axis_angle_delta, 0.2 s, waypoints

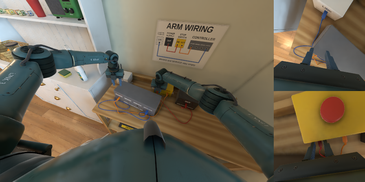R 618 -88 56, 21 -3 -98, -19 -98 -1, 27. L 567 218 145, -1 0 -100, 5 -100 0, 39. Base. Camera 107 11 612, 66 9 -75, 13 -99 0

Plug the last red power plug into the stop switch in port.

right position: 0.0 0.0 -0.1; rotation: -0.03 0.97 0.23 0.1
left position: 0.0 0.0 0.0; gripper: 4.0
base: 0.0 0.0 0.0
